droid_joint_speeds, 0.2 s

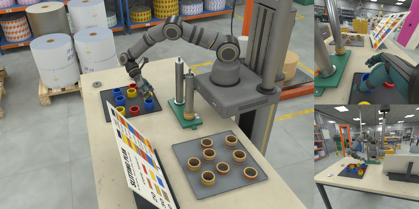R joints 29 61 -11 72 39 93 -102, 395 -137 865, -56 28 -78, 45 89 0, 65, tips 13 0 105, 18 77 106, 3 78 106. Torso joints 570. Base. Camera 740 984 1646, -25 -77 -59, -93 35 -5

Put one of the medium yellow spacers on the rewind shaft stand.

[0.47, 0.45, -0.03, -0.93, 0.21, 0.31, 0.40, 0.19, 0.000, 0.000, 0.000, 0.000, 0.000, 0.000, 0.000, 0.000, 0.000, 0.000, 0.000, 0.000, 0.00]
